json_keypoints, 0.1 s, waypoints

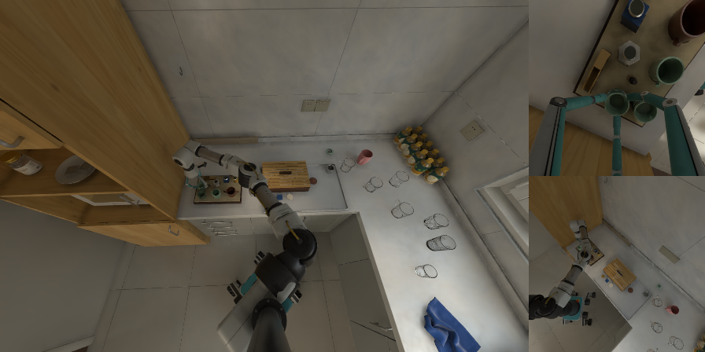R 718 -152 72, -1 1 -100, -71 71 1, 42, tips 0 -28 199, 24 14 199, -24 14 199. Base. Head -46 59. Camera 53 -55 1074, 36 -37 -86, -72 -70 0
{"arm": {"points": [718.6, -152.6, 192.2, 740.0, -173.9, 71.9, 695.8, -129.9, 72.4], "thumb": [0.0, -27.9, 198.6], "index": [23.6, 13.9, 199.2], "middle": [-23.6, 13.9, 199.3]}, "base": [0.0, 0.0, 0.000], "head": [-0.799, 1.026]}

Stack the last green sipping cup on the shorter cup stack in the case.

{"arm": {"points": [717.3, -151.0, 185.6, 734.6, -168.7, 65.7, 700.3, -134.5, 65.5], "thumb": [0.0, -18.1, 196.1], "index": [9.2, 6.8, 195.2], "middle": [-9.1, 5.2, 194.9]}, "base": [0.1, 0.3, 0.000]}
